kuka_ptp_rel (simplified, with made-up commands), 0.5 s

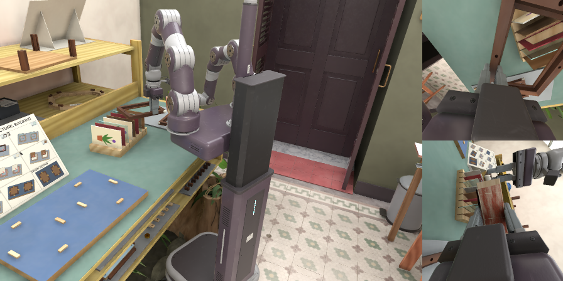R joints 14 29 70 68 -94 -92 -77, 412 -50 178, 17 99 1, 0 -1 100, 49. L joints -17 14 21 112 0 34 98, 381 91 187, -1 0 -100, 99 -15 -1, 15. Torso joints 790. Base. Camera -789 947 786, 60 -65 -46, -71 -70 6

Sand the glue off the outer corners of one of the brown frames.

R: PTP_REL {A1 -1.42, A2 1.04, A3 -0.92, A4 -1.12, A5 1.41, A6 0.26, A7 0.99}
R: GRIP(41.0)
L: PTP_REL {A1 -2.62, A2 2.47, A3 -0.82, A4 -3.37, A5 0.13, A6 1.75, A7 18.92}
L: GRIP(0.3)
